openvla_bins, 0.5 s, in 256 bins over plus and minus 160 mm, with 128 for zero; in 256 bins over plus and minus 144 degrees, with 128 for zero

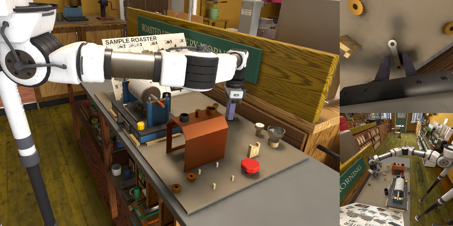R 234 6 999, -2 89 46, 3 -46 89, 29. Base. Camera 494, 2 -89 -46

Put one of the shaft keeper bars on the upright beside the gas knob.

127 132 129 128 128 128 0 128 128 128
